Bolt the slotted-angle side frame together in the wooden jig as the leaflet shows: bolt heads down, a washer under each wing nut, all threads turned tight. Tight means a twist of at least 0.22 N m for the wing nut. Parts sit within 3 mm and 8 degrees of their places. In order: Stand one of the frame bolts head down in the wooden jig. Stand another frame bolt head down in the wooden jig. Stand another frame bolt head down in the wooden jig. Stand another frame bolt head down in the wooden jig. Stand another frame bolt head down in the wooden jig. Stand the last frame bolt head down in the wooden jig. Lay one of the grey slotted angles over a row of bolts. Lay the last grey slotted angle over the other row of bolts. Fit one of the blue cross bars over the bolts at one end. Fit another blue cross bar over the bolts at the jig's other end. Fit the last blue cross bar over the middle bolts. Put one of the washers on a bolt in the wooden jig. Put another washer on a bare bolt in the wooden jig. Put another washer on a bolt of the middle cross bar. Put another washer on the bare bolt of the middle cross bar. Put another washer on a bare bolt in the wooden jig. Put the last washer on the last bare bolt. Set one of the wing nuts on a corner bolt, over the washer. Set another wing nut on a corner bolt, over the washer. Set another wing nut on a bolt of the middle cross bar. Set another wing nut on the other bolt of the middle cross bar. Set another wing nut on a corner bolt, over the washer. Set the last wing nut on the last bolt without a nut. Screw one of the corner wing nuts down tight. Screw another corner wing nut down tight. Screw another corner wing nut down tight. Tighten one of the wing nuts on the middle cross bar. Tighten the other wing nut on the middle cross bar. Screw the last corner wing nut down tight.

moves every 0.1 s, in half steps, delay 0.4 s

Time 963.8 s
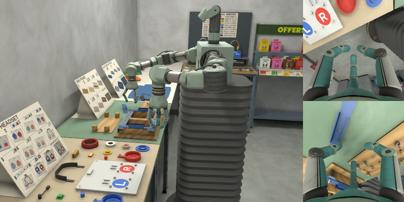C516 R460660792501600499599499512064t500460647i534520646m466520647e526583805 L503627584500600500507500600021t500519646i516491647m484491647e556561538

hold
hold
hold
hold
R504496501
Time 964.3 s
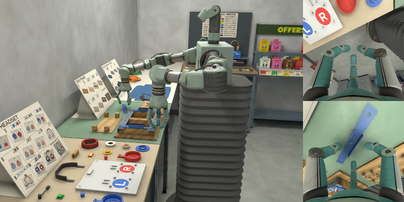C516 R450663793500600500599500515064t500460647i534520646m466520647e518585796 L503627584500600500507500600021t500519646i516491647m484491647e556561538

hold
hold
hold
R501516499
R501534499
R503546497500502500500
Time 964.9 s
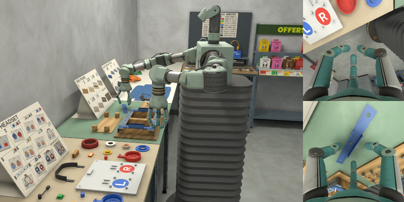C516 R450663794500600500599500514064t500460647i534520646m466520647e518585797 L503627584500600500507500600021t500519646i516491647m484491647e556561538

R501544499t500504500i497498500m504498500
R501528499t500505500i496498500m504497500
Rt500505500i496498500m504497500
R503500500t500505500i496498500m504497500
Rt500505500i496498500m504497500
Rt500505500i496498500m504498500
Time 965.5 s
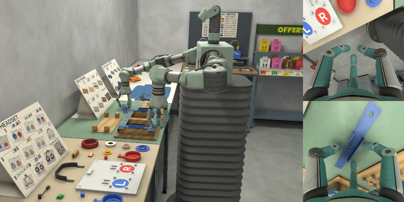C516 R450670793501600500599499514062t500461647i534519646m466520647e517589794 L503627584500600500507500600021t500519646i516491647m484491647e556561538

Rt500505500i496498500m505498500
Rt500499500i496497500m505498500
Rt500499500i496497500m504497500
Ri496497500m504497500
Ri496497500m505497500
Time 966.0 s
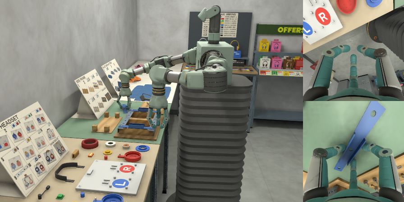C516 R450672793500600500599500514047t500469647i528516646m473515647e517590793 L503627584500600500507500600021t500519646i516491647m484491647e556561538

Ri496497500m505497500
Ri501500500m505497500
Rm505496500
Rm506496499
Rm506495499
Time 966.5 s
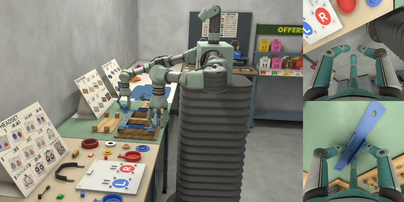C516 R450672793500600500599500514040t500469647i522513647m478513647e517590793 L503627584500600500507500600021t500519646i516491647m484491647e556561538

Rt500505499i494497498m506495497
Rt500513496i485492494m513491492
Rt500520493i478488489m520487487
Rt500521492i482488490m519485487
R503496500t500522491i489489493m514485490
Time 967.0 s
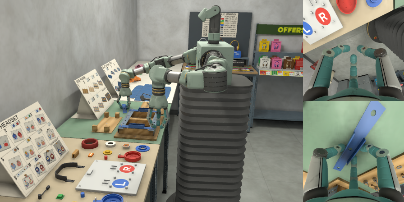C516 R450672793500600500599500514036t500468647i523513647m484511648e517590793 L503627584500600500507500600021t500519646i516491647m484491647e556561538

Rt500521492i490489493m513486490
R503494500
R503478500
R503460500
R503442500
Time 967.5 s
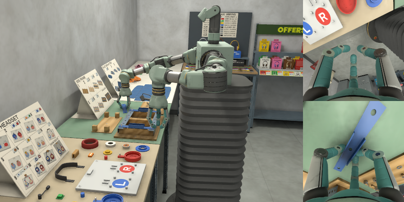C516 R450672793500600500599500514021t500469647i508510642m494510643e517590793 L503627584500600500507500600021t500519646i516491647m484491647e556561538

R503434500
R504430496500498500500
R505432491500496500500
R512444473499488501500
R519458455500482500500
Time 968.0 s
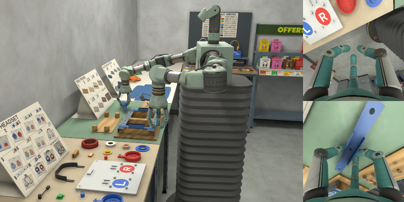C516 R450666793500600500599500514020t500469647i508509642m495510643e518587795 L503627584500600500507500600021t500519646i516491647m484491647e556561538

R528470428500470500500m510485490
R534474409500462500500
R539474392500454500500
R545474381499452499500
R547476375499450499500
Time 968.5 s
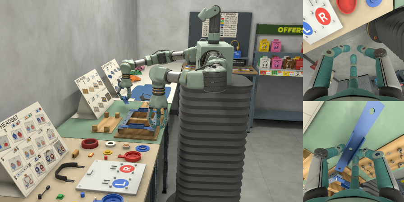C516 R452654788500600500598500522020t500469647i508509642m496510643e520580800 L503627584500600500507500600021t500519646i516491647m484491647e556561538

R547478372499448499500
R546482374500446500500
R547486375500446500500
R549490373499448499500
R547494372499448499500
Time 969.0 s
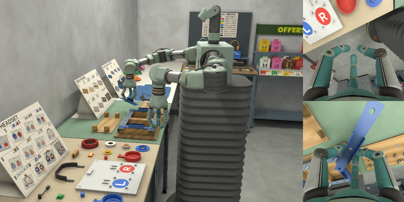C516 R461649763500600500584500555020t500469647i508509642m495510643e520577801 L503627584500600500507500600021t500519646i516491647m484491647e556561538

R547496372499448499500
R547498375500446500500
R546498382500450500500
R542498392499454499500i491489493m509484491
R535498412499462499500
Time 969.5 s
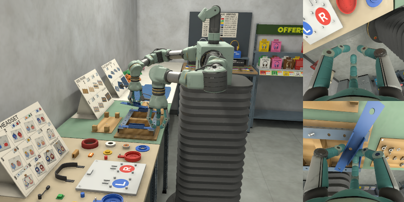C516 R471647734500600500555500584020t500469647i508509642m495510643e512576792 L503627584500600500507500600021t500519646i516491647m484491647e556561538

R526504434497472500500
R517514458499482501500
R510522480
R505516494
hold
